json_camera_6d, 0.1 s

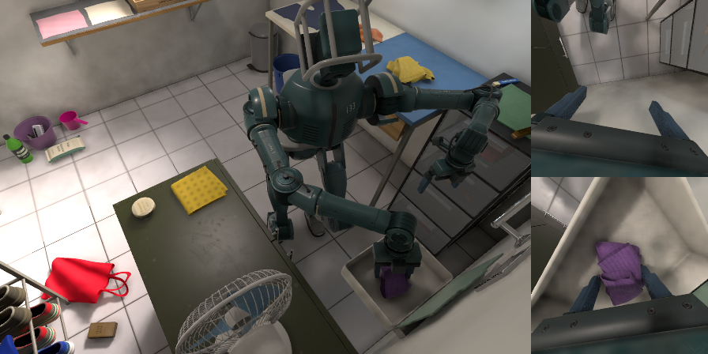R 354 270 877, 16 72 67, 98 -4 -19, 70. L 562 31 1020, 0 61 79, 98 -15 11, 110. Base. Camera 1754, -1 -60 -80
{"right": {"position": [0.354, 0.270, 0.877], "rotation": [0.115, -0.689, 0.716, 0.980, -0.039, -0.195], "gripper": 0.070}, "left": {"position": [0.562, 0.031, 1.020], "rotation": [-0.186, -0.780, 0.598, 0.983, -0.150, 0.110], "gripper": 0.110}, "base": [0.000, 0.000, 0.000]}

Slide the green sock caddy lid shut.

{"right": {"position": [0.353, 0.257, 0.864], "rotation": [0.120, -0.686, 0.717, 0.979, -0.038, -0.199], "gripper": 0.080}, "left": {"position": [0.562, 0.031, 1.020], "rotation": [-0.186, -0.780, 0.598, 0.983, -0.150, 0.110], "gripper": 0.110}, "base": [0.000, 0.000, 0.000]}
